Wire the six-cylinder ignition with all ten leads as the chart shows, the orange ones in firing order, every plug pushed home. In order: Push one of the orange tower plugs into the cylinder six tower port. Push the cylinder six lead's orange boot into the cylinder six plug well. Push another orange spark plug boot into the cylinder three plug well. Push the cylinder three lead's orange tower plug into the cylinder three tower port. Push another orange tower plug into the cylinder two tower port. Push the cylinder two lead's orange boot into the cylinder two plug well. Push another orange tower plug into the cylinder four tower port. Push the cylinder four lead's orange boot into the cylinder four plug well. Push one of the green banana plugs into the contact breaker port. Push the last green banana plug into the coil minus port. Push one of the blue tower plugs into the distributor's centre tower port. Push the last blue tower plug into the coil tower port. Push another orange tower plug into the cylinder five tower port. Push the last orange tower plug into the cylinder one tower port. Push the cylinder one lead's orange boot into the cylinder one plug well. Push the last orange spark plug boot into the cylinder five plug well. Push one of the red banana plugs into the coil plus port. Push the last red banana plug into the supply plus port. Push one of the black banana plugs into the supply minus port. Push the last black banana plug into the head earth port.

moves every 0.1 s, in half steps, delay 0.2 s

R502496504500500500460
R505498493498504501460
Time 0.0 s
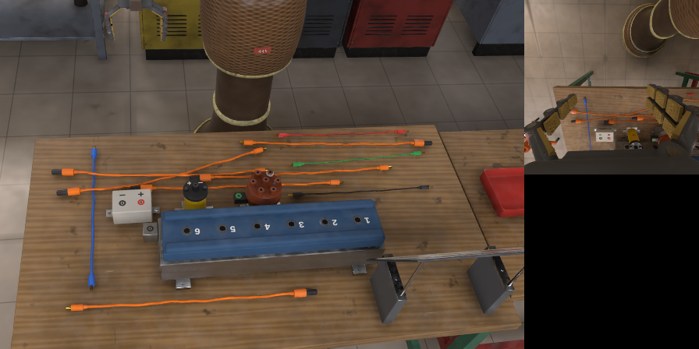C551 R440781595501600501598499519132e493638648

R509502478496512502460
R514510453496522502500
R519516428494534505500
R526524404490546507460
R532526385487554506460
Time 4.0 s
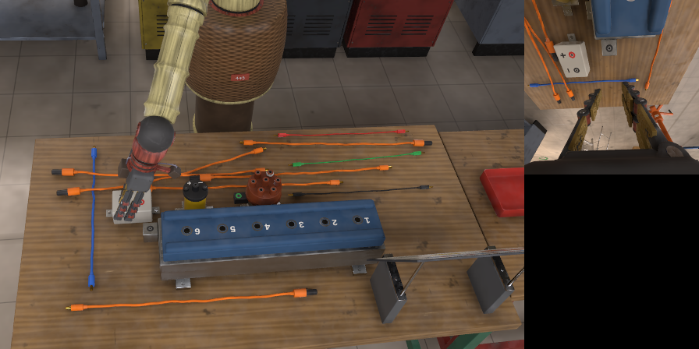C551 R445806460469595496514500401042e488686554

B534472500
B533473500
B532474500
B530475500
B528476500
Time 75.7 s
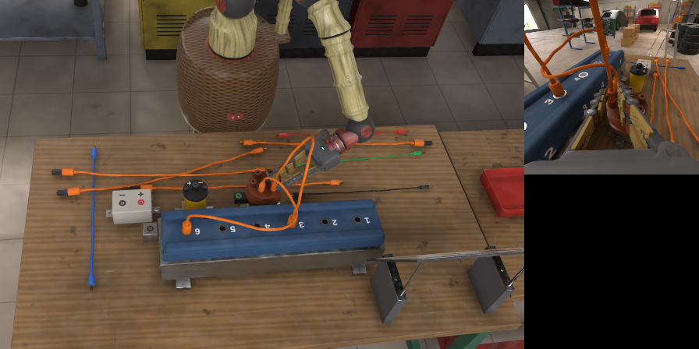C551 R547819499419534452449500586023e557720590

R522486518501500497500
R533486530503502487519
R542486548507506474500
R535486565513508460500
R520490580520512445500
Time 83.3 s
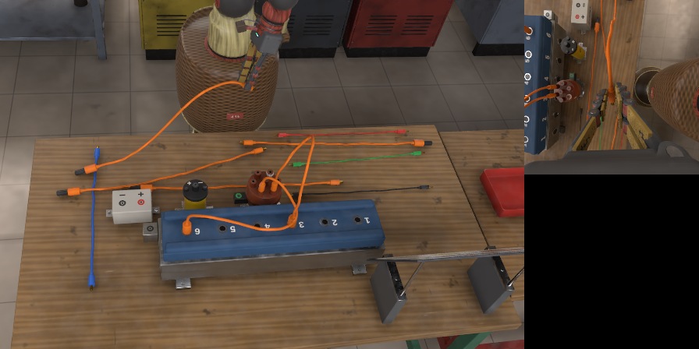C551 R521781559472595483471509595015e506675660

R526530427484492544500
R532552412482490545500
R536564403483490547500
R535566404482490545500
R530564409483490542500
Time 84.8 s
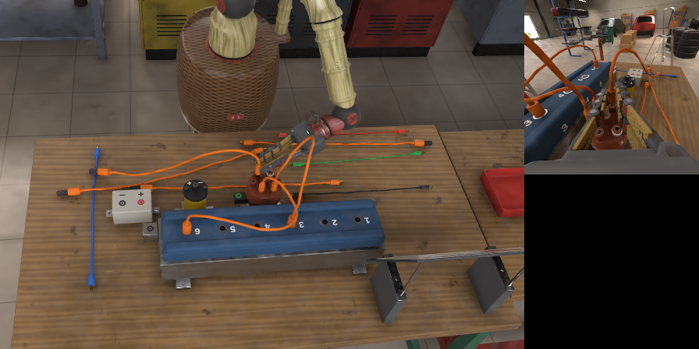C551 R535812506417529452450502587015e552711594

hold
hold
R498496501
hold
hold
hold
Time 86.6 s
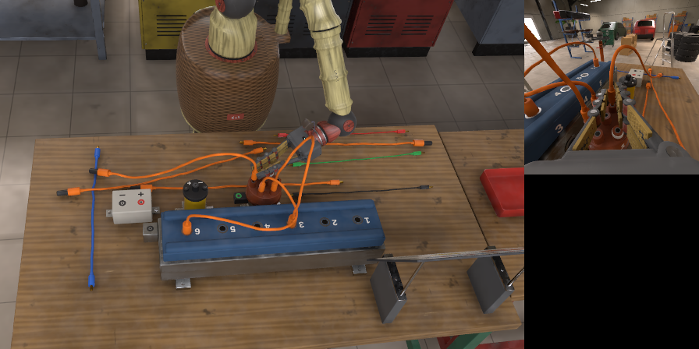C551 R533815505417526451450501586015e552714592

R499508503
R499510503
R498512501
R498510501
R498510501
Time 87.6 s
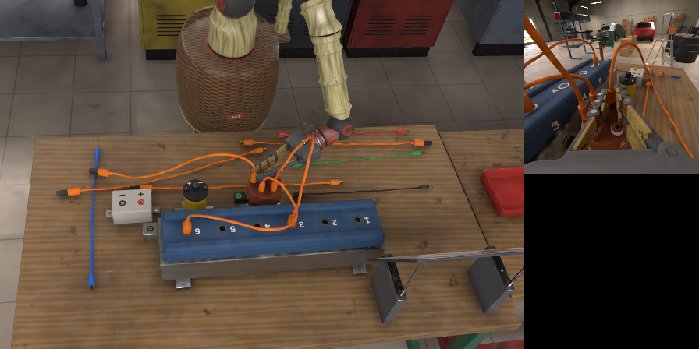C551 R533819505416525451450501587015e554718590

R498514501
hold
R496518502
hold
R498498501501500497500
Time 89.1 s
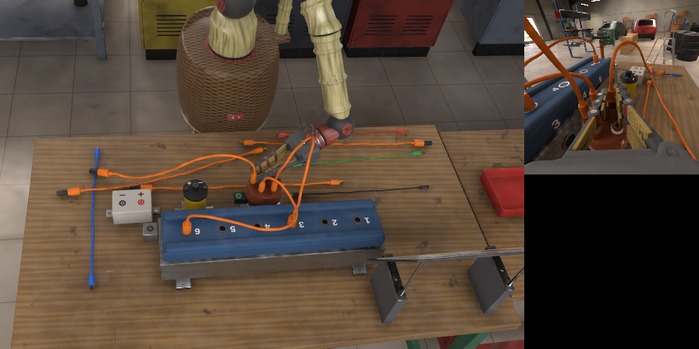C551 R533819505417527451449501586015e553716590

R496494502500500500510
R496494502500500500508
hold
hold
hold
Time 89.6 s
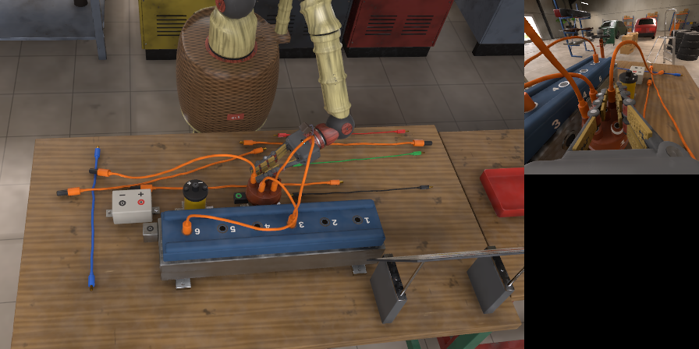C551 R533819505417527451449501586015e553716591

hold
hold
hold
R498498501
hold
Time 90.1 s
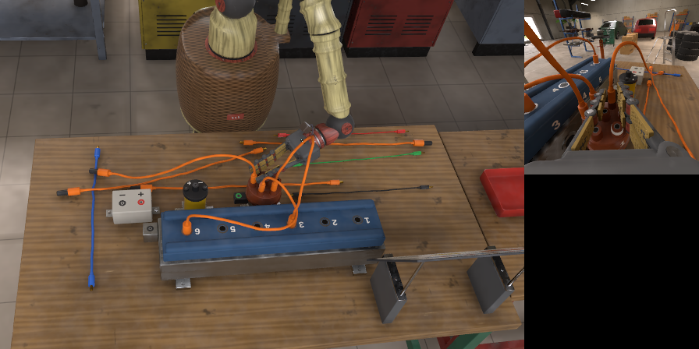C551 R533819505417527451449501586023e553716591

R500496504
R505494506
R513490512
R519486520497502499500
R513484534494506492525
R499482547489512483500
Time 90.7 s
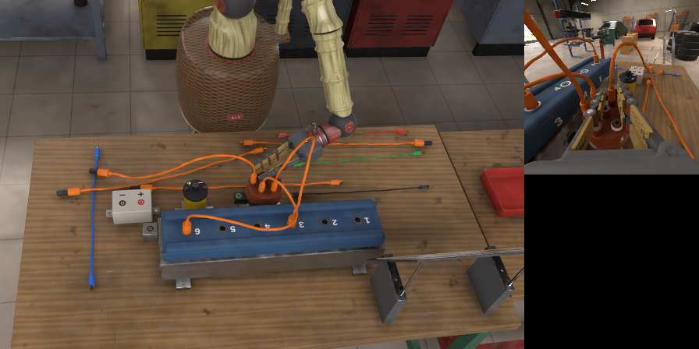C551 R535818506417527451449501586023e554716591

R475480557480522474500
R446480565471532465500
R423480561466540459500
R411478554463546458500
R406480545460552460500
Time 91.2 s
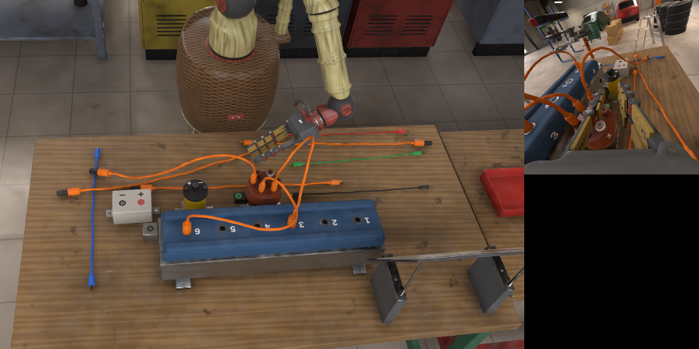C551 R532814519416535459465523591028e549707600

R408482535459556463500
R410482530460558464500
R411484527460558469500
R412486524459560471500
R412488520460560473500
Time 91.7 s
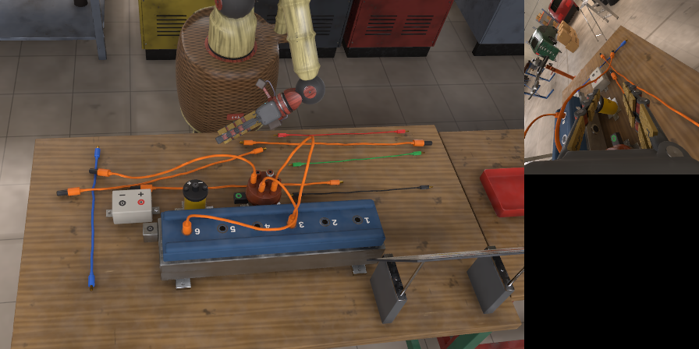C551 R505809531420557483528561574048e531696609

R414490516461560477500
R415492514461562480500
R416494511460562482500
R415498509461562484500
R416502506462562486500
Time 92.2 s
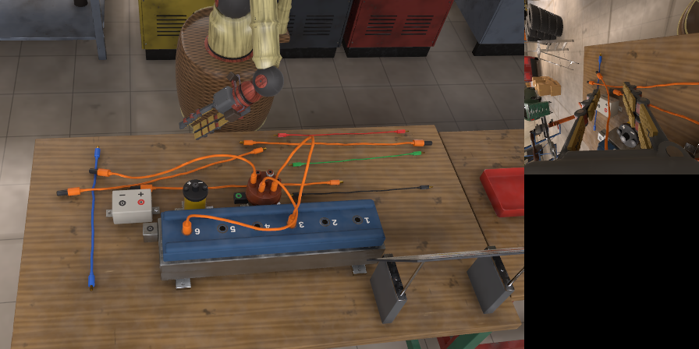C551 R482808535431572502571568518048e517692614

R417504504462564486500
R416508502462564488500
R414512498464564491500
R417520495464566491500
R417524490464566491500
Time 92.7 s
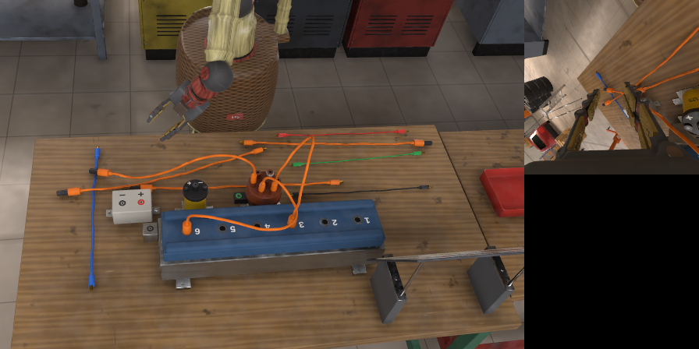C551 R459810535447584511570551450048e506692614

R419532487465566493500
R421538481468566494500
R426546477468566494500
R429554471468566494500
R439562472470560495500
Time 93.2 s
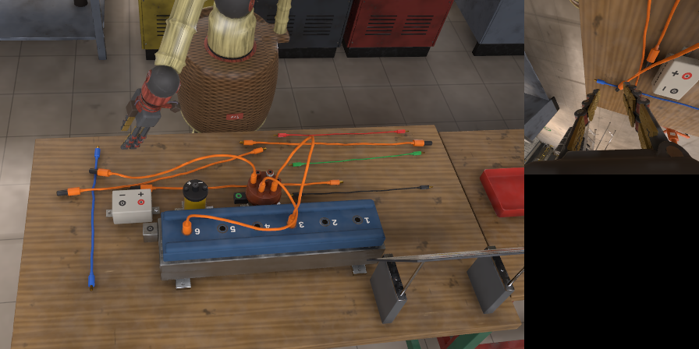C551 R437819531462592513524523406048e494698606

R452566475475550495500
R469564482480538496500
R485554488488524499500
R496540493494510501500
R501526497
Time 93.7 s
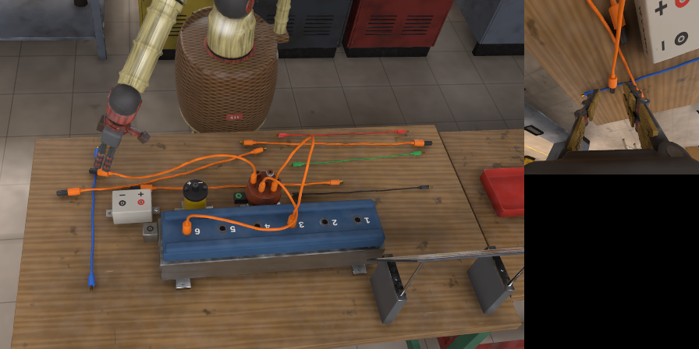C551 R422837524473596509477502403048e481709596

R503512501
R502504504
hold
hold
Re502512504
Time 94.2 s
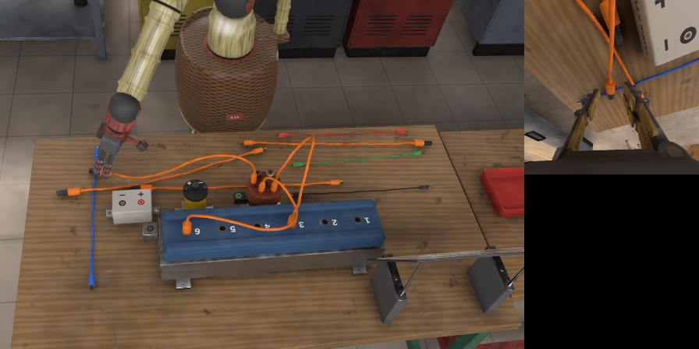C551 R422843523473596508474501403048e479713593

hold
hold
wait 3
R504496503
R505496502
hold
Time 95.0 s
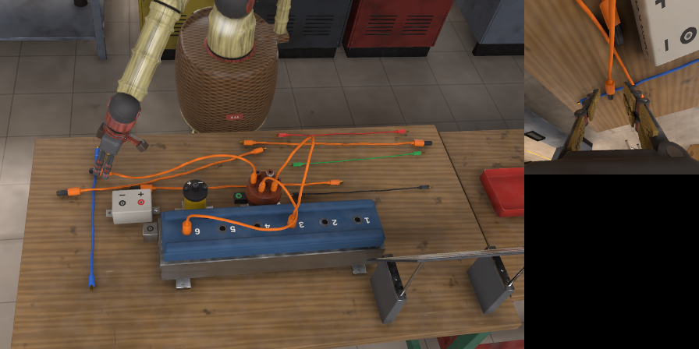C551 R422843523473596508475500403048e480714593

hold
hold
R500500504497502499482
R499504507
R500510509
R501514506
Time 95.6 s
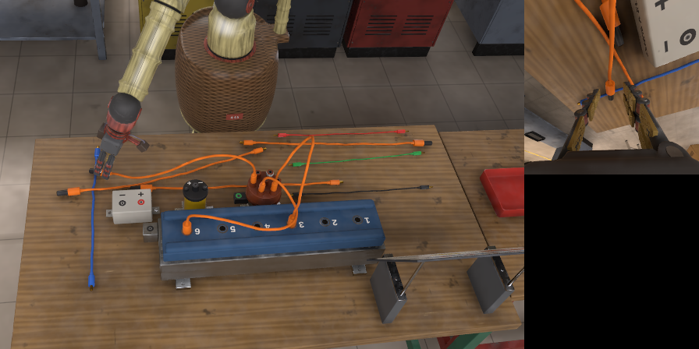C551 R422843523473596507474500403048e480713593

R500518504
R501518502
R502516504
R502510504
R501502502
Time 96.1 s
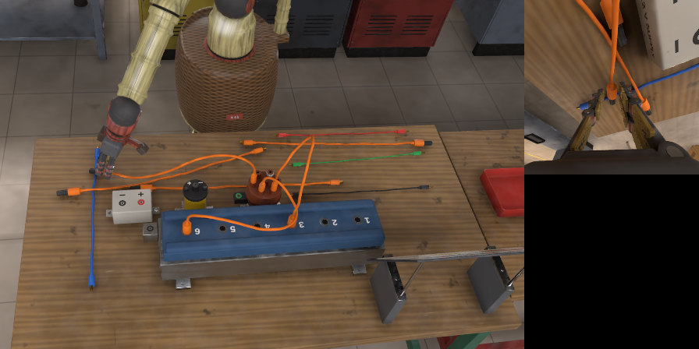C551 R422848524473596507474500404030e479716592

hold
hold
R502496504500502500470
hold
R501496502500500500500
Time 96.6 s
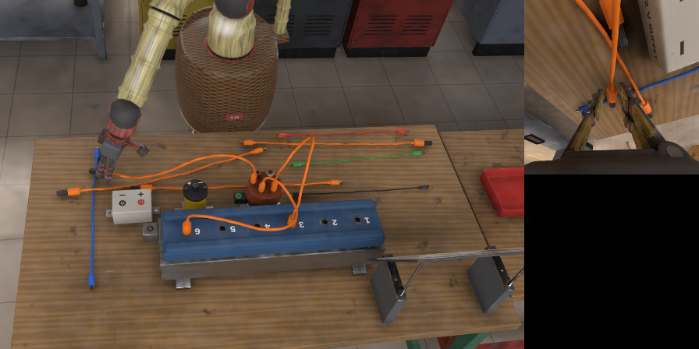C551 R422850524473596507474500404030e478717592

hold
hold
hold
hold
hold
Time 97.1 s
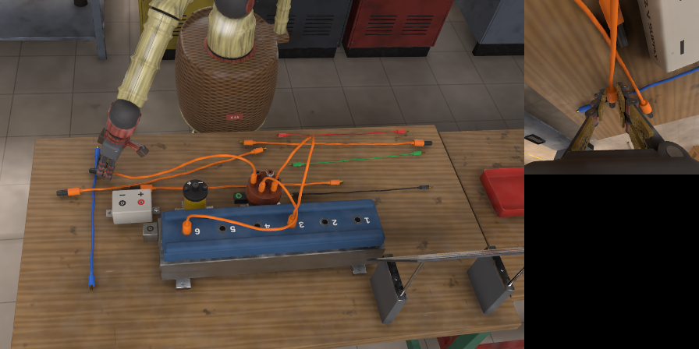C551 R422850524473596507473500404022e478717592

hold
hold
hold
hold
R501488502
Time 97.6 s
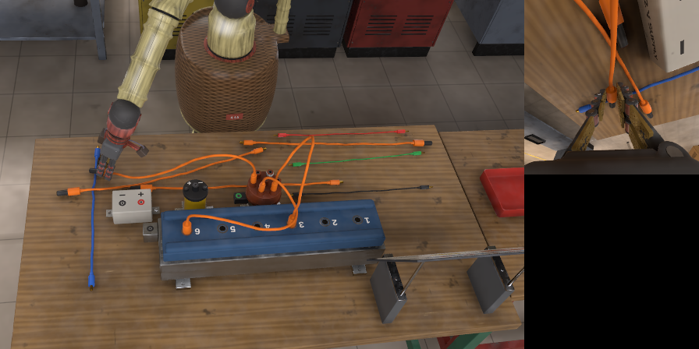C551 R422850524473596507473500404021e478717592

R503478501
R504460500500496500500
R506442499499492503500
R512420492499482507500
R517402485501472511500e532462529
R526388476503460514500e540458536
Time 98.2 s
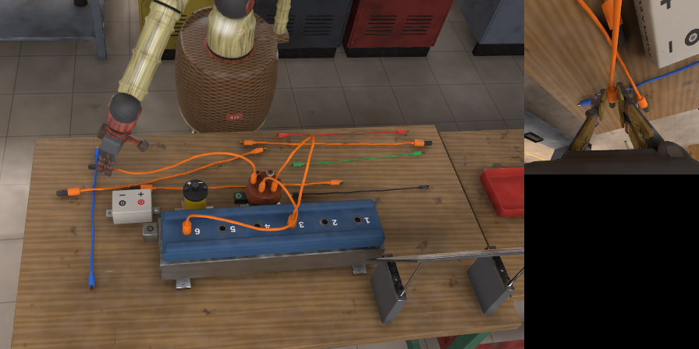C551 R422844524473596506475500403021e480712595

R532380470502452517500e546454542
R537374466501448520500e547454548
R540374469502446521500
R543374469504446525500
R546374470502448526500
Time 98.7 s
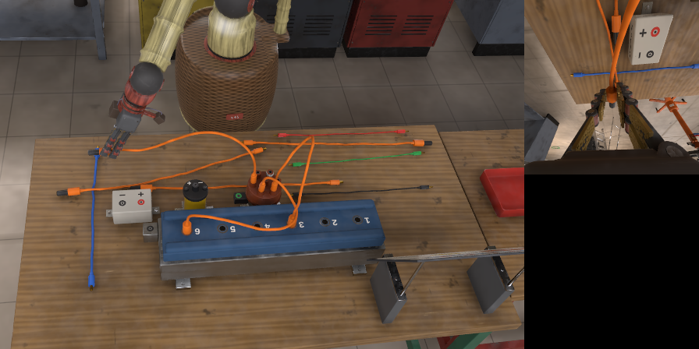C551 R430812516459591492515499401021e492699608

R549374469503448528500
R553376471504450530500
R557378471504450530500
R560380472504450530500
R565380474503452532500
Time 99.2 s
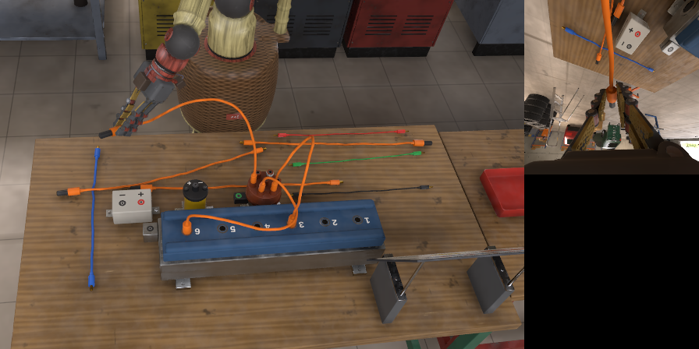C551 R442779508446579470560511421021e503689624

R568382475504454534500
R572386475505454536500
R577390475505454536500
R584394476503456537500
R588398478503456537500
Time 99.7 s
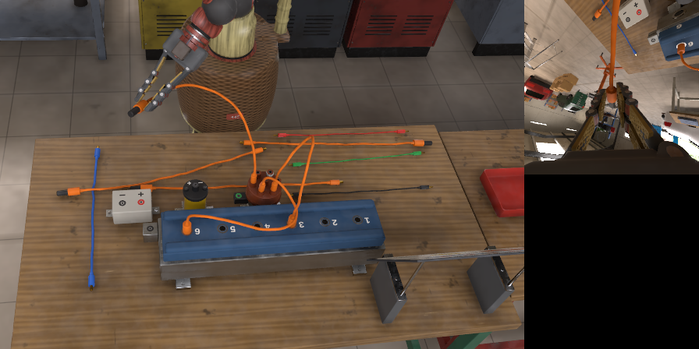C551 R460747500443563447581537455021e509683639

R595404479504456538500
R600412481505458540500
R606424480503458541500
R612434482505458540500
R615450485505460542500
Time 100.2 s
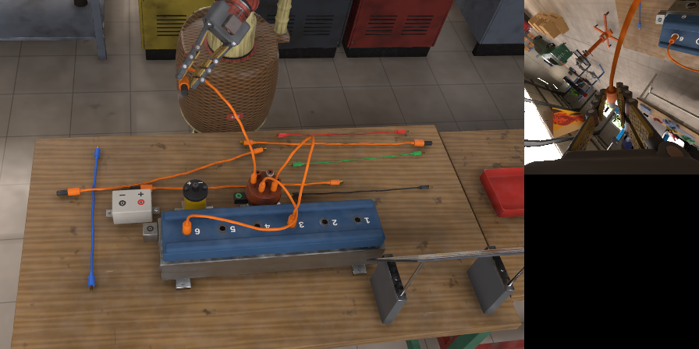C551 R486721494449545427573568491021e510680648

R620464484508460543500
R621488486509460545500
R619508487511462544500
R613530488514464545500
R605544490514466546500
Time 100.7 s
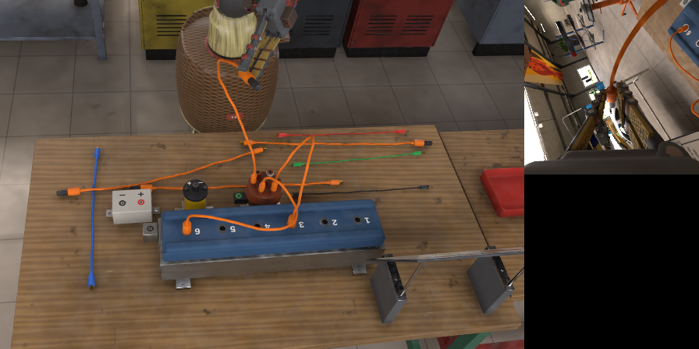C551 R519709489464533413538591518021e510678649

R597562492514468546500
R589574494517468547500
R578586494518470549500
R569592494518472549500
R561598496515472548500
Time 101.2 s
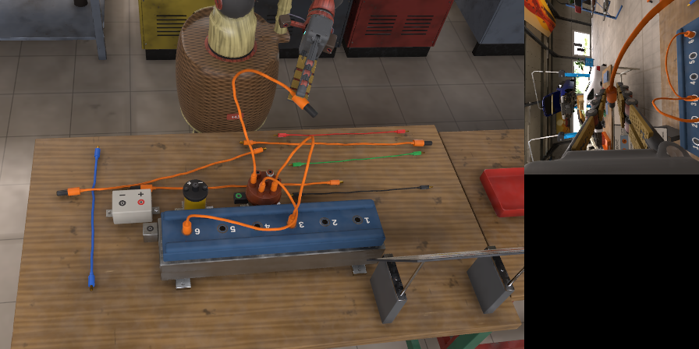C551 R548723486477532408487593536021e515679641

R556600496515472548500
R550604497518472549500
R546608497518474549500
R541610497516474550500
R538612496516472550500
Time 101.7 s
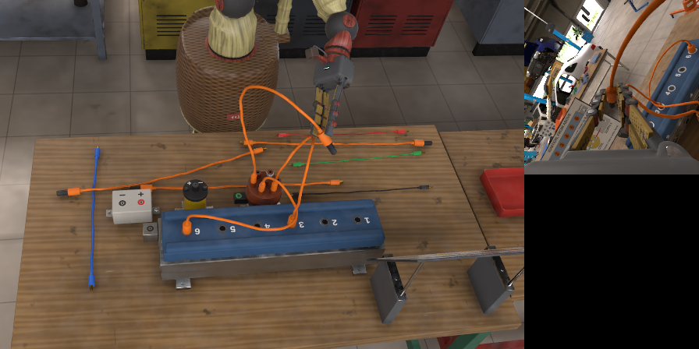C551 R565750485484538409438568539021e524683629

R534612496515470548500
R530614496514472546500
R524608495514474545500
R520598490513476538500
R512578485509482527500
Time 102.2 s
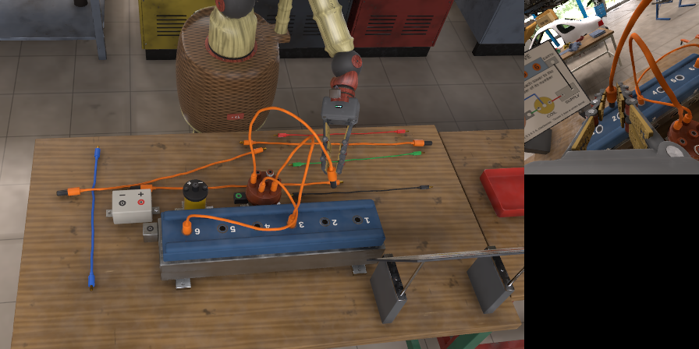C551 R577782483488545412407525526021e535690615

R504558480505488518500
R497538477503494510500
R494520479
R494508483
R496504491
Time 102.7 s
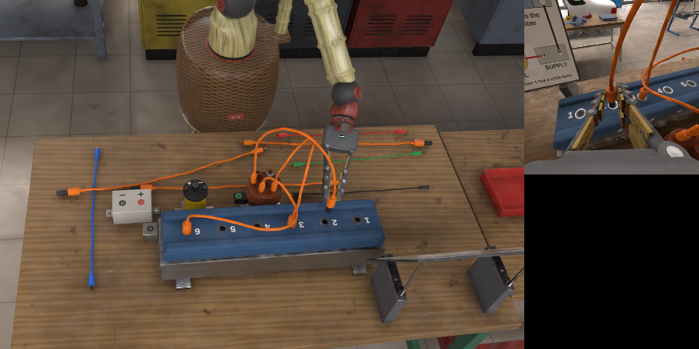C551 R580803478489549413401499512021e543699603

R498500496
hold
hold
hold
hold
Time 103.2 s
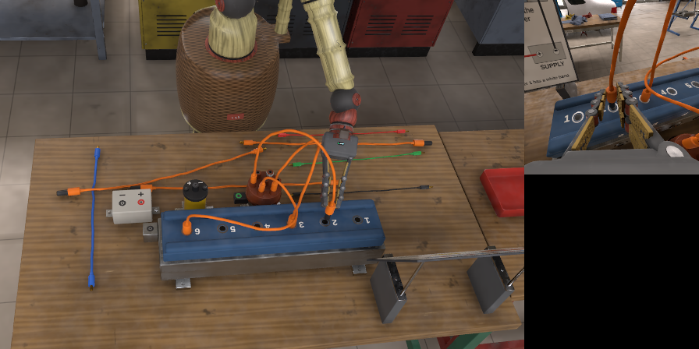C551 R580805475489549413401499512021e543701600

R495496503
R492496502
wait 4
R496502500500498500500
R495506498501498502500
R495506498501498502500
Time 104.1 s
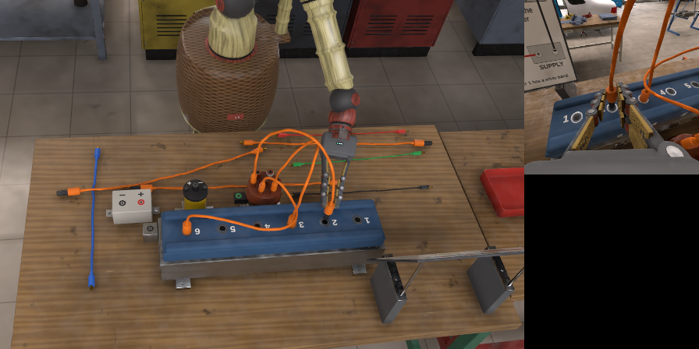C551 R579805475489549413401499512021e543701600

R496506500
R496504502
R496502502
R498502501
R496504502
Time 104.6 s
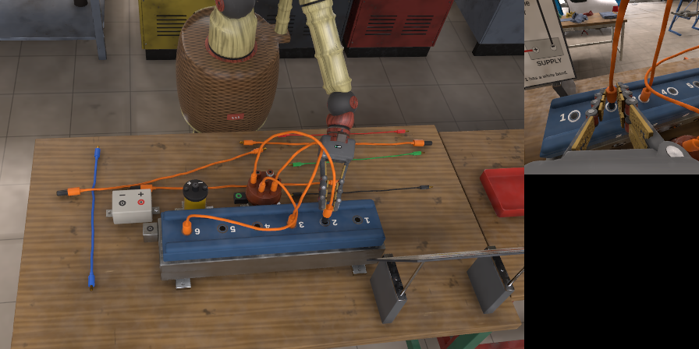C551 R579808474490549413401498511021e543702599

R496506502
R496506502
R496508502
R496512502
R496512500501500502500
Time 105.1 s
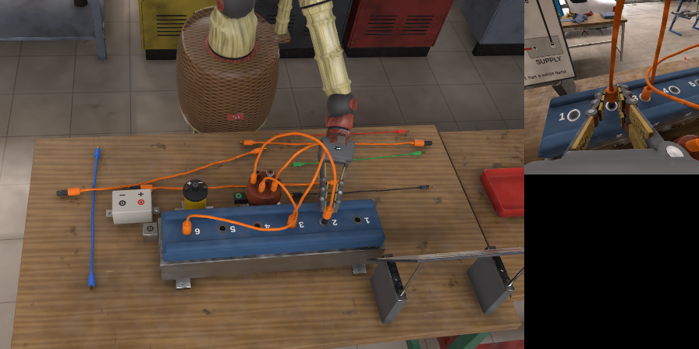C551 R579809474490549413401499511021e543704599

R495508503
R495510503
R494512501
R494516501
R494516501
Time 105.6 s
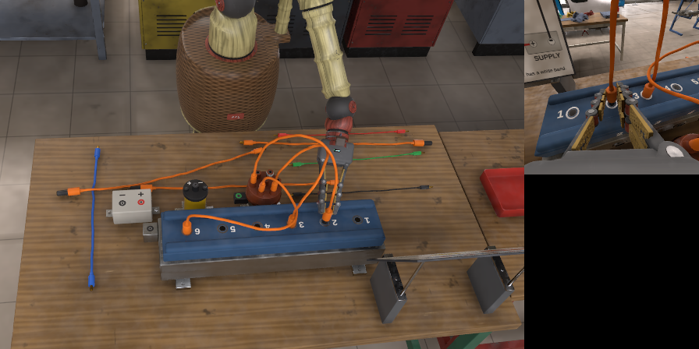C551 R579812474490549413401499511021e544705598

R494514501
R494518501
R494522501
R494526501
R494530501
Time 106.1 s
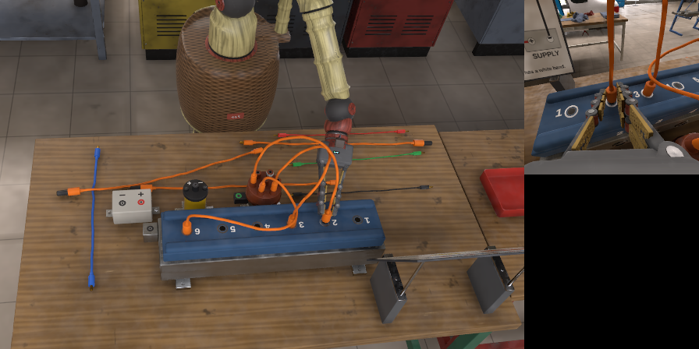C551 R579814474490548413401499510021e545707597

R494530501
R494526501
R494524501
R494528501
R494532501
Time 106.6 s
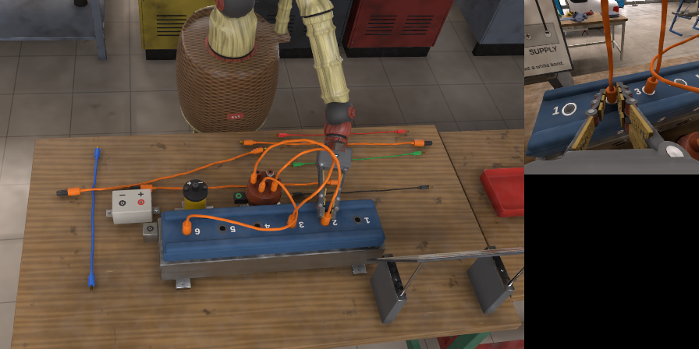C551 R579817474490548413401499511021e546709596

R494536501
R494540501
hold
R499500498500500500500
hold
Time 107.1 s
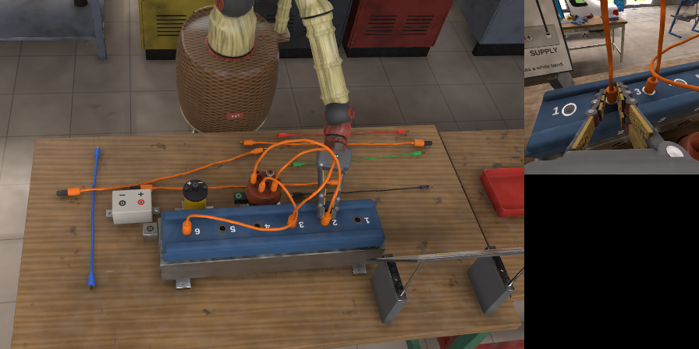C551 R579817474490546412401499511021e546710595

hold
hold
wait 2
R498498501499500498510
R498498501499500498508
hold
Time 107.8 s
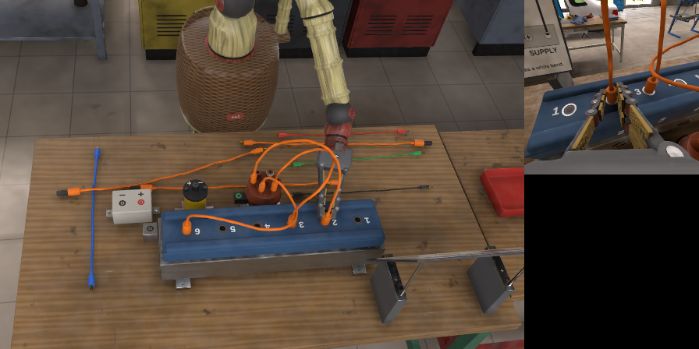C551 R579817474489546412401499511021e546709596

R499496503
hold
hold
R497492508
R498488514
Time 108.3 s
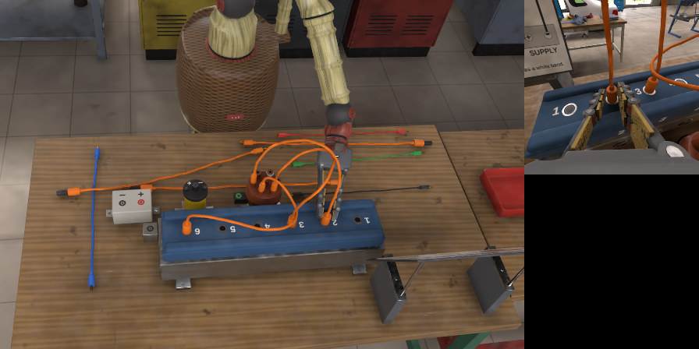C551 R580817474489546412401499511029e546709596

R498482523
R498478532500502496513
R496474540501510484500
R488474547501518475500
R479476551501528462500
